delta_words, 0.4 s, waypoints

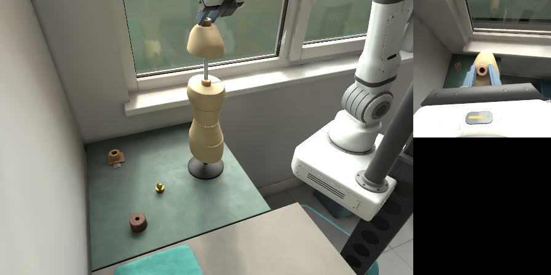R 0 181 743, -38 69 61, 85 1 53, 27. Base. Camera 721, 0 61 79, 100 0 0

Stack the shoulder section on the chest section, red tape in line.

R down 64 tipaway 0 close 26 B500500500
